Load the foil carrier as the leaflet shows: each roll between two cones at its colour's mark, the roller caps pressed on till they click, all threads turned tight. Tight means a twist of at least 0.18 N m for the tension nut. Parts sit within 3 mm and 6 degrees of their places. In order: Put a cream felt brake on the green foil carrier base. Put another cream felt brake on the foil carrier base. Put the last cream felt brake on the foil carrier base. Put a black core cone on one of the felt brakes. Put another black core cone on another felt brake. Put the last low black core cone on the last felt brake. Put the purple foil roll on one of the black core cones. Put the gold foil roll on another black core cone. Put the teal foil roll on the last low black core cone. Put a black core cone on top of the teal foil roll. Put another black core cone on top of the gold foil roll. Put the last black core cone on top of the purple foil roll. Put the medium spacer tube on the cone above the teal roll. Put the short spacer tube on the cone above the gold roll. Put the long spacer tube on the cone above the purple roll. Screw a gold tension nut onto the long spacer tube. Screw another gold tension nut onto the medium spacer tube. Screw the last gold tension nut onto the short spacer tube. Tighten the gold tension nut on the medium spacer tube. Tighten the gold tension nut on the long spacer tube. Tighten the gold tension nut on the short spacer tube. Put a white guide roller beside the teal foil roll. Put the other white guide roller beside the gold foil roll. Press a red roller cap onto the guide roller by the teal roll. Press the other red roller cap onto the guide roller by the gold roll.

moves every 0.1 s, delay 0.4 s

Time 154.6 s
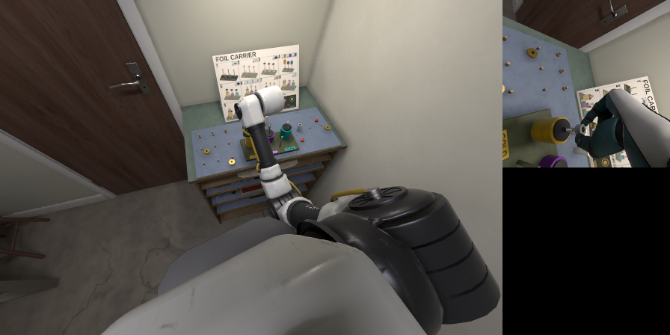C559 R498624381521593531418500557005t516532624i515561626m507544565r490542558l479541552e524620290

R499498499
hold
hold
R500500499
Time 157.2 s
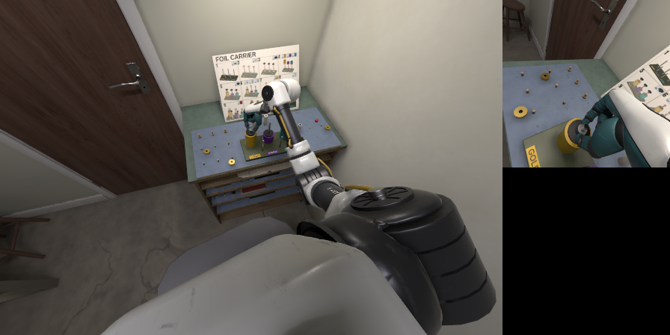C559 R499633382488598482418500557005t515532624i515561626m507544566r490542559l478541554e545612305

R500488501t500499500i500501500
R501481505500501501500t500497500i500502499
R507477514499503501500t500495500i500504500
R514478522498505501500t500491500i499510500m500500502r500500502l500500502
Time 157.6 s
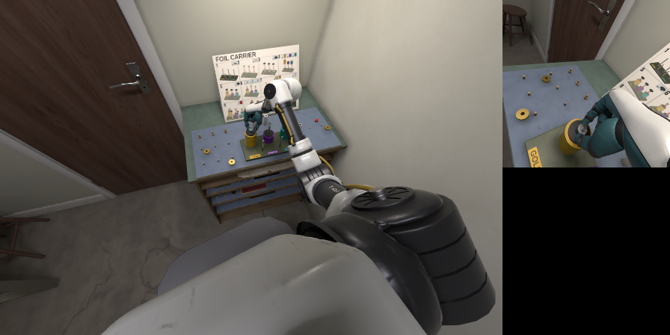C559 R499633382486597481418500557005t515533624i515561626m507544566r490542559l478541554e546611306

R525484529498507501500t500493500i499508500m500501503l501498503
R535490533498509501500m499501504l500499504
R543496531498509502500t500499500m499500502r500500502l501499503
R546501528499509502500m500500502l500500502
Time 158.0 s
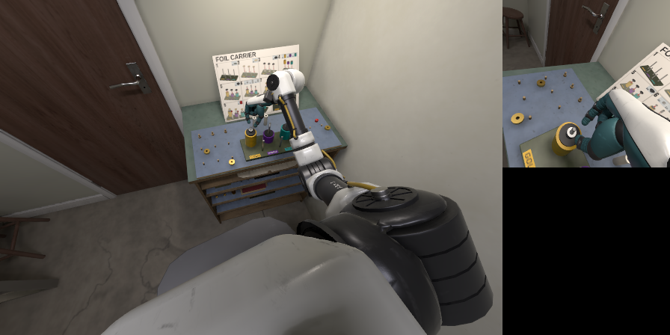C559 R501626386485597480420500560011t515529624i515564626m507544567r490542559l478541554e547609310

R549506523499509502500i500499500m500500502r500500502
R549508520499509502500r500500502l500500501
R550511515499509502500m500500502
R550514511499509501500
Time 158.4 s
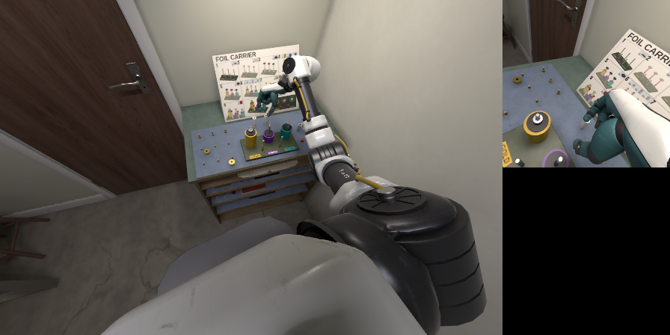C559 R515623399480596478427500569020t515523624i515571626m506545570r490542562l479539558e553600317

R551518506498509501500m500499501r500499501
R549521501498509502500m500499501
R544525495499509502500
R535528491500508502500m500500501r500499501
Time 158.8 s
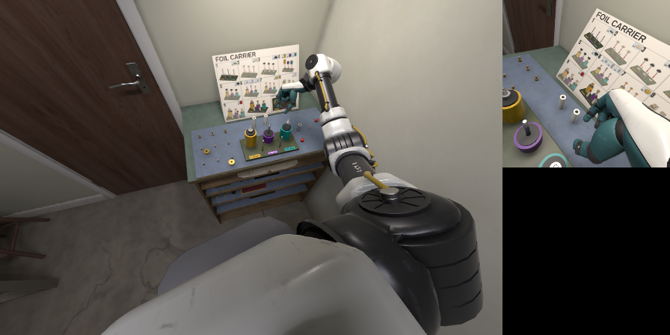C559 R536628408474594479437499577020t515523625i515571626m506545572r490542564l478539559e561592320

R521525491500505501500m500500501
R510519493500503500500
R501509496
hold
